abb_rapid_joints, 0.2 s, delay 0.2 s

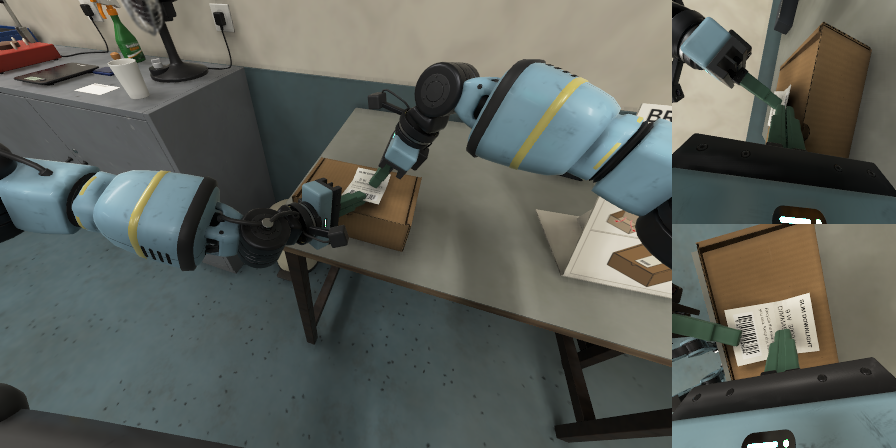R joints 126 15 -89 64 102 -71 -30, 656 -17 896, 12 39 -91, 97 -22 4, 0. L joints 127 35 -116 116 -17 -40 27, 595 17 894, 75 -64 -20, -21 5 -98, 0. Torso joints 317. Base. Head 8 47. Camera 221 11 1217, 68 9 -73, 13 -99 0
T_ROB_R: MoveAbsJ [126.4,15.2,-89.3,64.3,102.3,-70.7,-30.1], vmax, fine, tool0;
T_ROB_R: g_MoveTo 0.0;
T_ROB_L: MoveAbsJ [126.8,35.5,-115.6,115.5,-16.8,-40.1,27.1], vmax, fine, tool0;
T_ROB_L: g_MoveTo 0.2;
Set_torso [316.7];
Set_base [0.0,0.0,0.0];
Set_head [7.6,46.8];

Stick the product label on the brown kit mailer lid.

T_ROB_R: MoveAbsJ [125.9,15.1,-89.6,64.1,102.1,-70.6,-30.2], vmax, fine, tool0;
T_ROB_R: g_MoveTo 0.1;
T_ROB_L: MoveAbsJ [127.0,35.5,-115.7,115.6,-16.6,-40.1,27.0], vmax, fine, tool0;
T_ROB_L: g_MoveTo 14.2;
Set_base [0.1,0.0,0.0];
